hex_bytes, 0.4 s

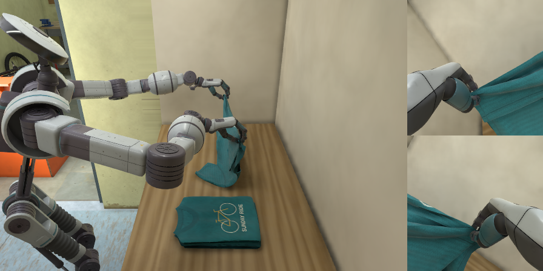R 152 715 1260, 56 83 7, 82 -56 10, 2, tips 23 52 151, 29 75 155, 6 73 154. L 122 739 1849, 56 83 -1, -83 56 0, 2, tips 25 -52 151, 31 -74 155, 6 -73 154. Base. Camera 994, -1 48 88, 100 1 0

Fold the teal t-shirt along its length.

7CF88B9DB8067EC816FFF8008008008008008008008008007FF7739DE7F48057EBFFF800800800800800800800800800800800800
